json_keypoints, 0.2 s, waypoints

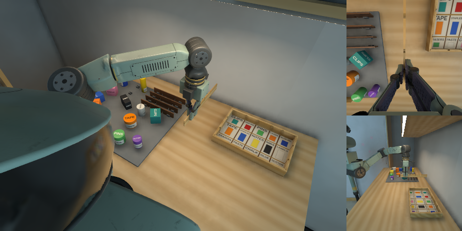R 676 -45 135, 0 0 -100, -23 -97 0, 3. Base. Camera 143 -173 677, 65 25 -71, 35 -94 0
{"arm": {"points": [676.4, -45.5, 255.4, 678.6, -33.6, 135.4, 673.3, -56.1, 135.3]}, "base": [0.0, 0.0, 0.000]}

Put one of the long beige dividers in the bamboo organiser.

{"arm": {"points": [674.8, -77.7, 251.4, 675.5, -68.1, 131.3, 674.0, -88.1, 131.4]}, "base": [-0.1, 0.0, 0.000]}
